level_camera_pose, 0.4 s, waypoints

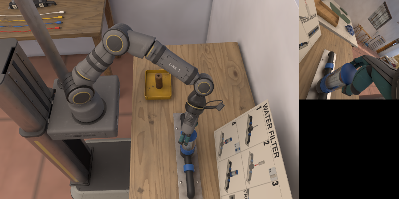R 89 882 417, 0 100 0, -52 0 -85, 43, tips 2 11 103, 19 68 105, 2 66 105. Base. Camera 1053, -5 83 55, 100 6 0
R522720354500600500448500415043t500500500i500500500m500500500 B500500500

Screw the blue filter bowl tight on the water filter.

R523720354500600500451500413050t501496500i500504500m500504500
